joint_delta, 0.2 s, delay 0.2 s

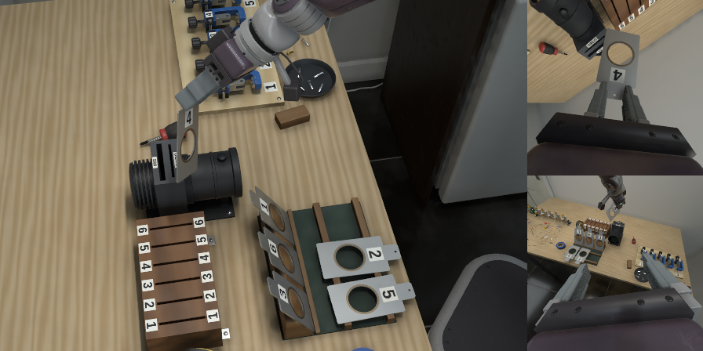R joints -10 -9 28 135 117 44 10, 379 7 418, 49 71 -50, 87 -43 25, 94. L joints 14 45 25 61 108 -21 -133, 666 416 288, 53 49 -70, -12 85 51, 29. Torso joints 837. Base. Camera 170 1004 1111, 32 -51 -80, -84 -54 1

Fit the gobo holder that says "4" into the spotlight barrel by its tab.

L507562464434580493585472
